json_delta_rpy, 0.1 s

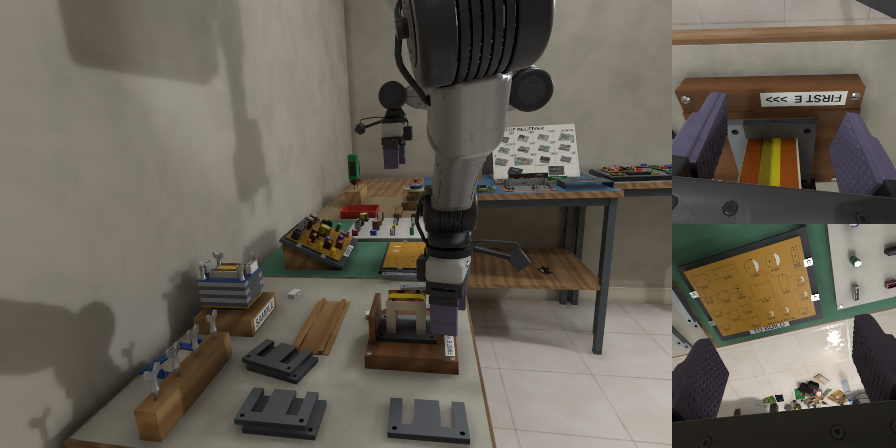R 143 -260 253, 0 0 -100, 1 -100 0, 94. L -27 241 66, 0 0 -100, 12 99 0, 78. Base. Camera -59 857 379, 32 -92 -25, -95 -31 -7

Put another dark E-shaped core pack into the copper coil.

{"left": {"position": {"x": 3.4, "y": 9.0, "z": 0.1}, "rotation": {"roll": 0.1, "pitch": 0.1, "yaw": -8.5}}}
